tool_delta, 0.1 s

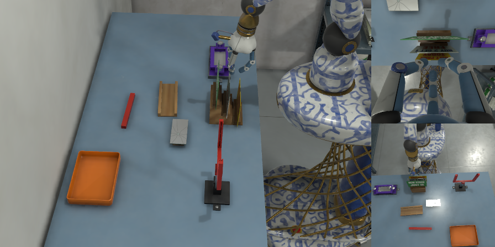R 171 1078 1331, -14 99 1, 55 7 83, 24, tips 0 -20 147, 17 10 147, -17 10 147. Base. Camera 1296, 0 71 70, 100 0 0

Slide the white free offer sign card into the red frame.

R504500511500500500501t500500501i500500500m500500500
